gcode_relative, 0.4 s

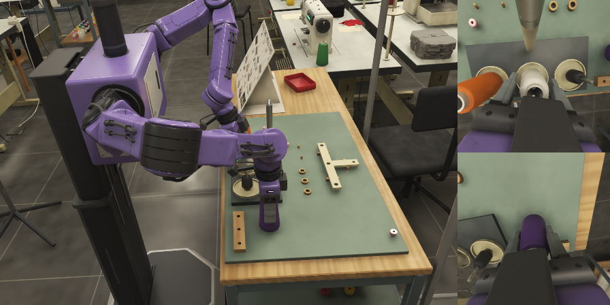R 418 -243 871, 0 0 -100, -2 -100 0, 49. L 372 5 894, 33 -10 -94, -28 -96 0, 66. Base. Camera 343 -995 1589, -2 82 -57, 100 -3 -8

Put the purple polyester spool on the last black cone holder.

T1 G91 G1 X0.2 Y-0.1 Z6.1 A0.0 B0.0 C0.0 S39.4
T2 G91 G1 X0.1 Y-0.1 Z35.1
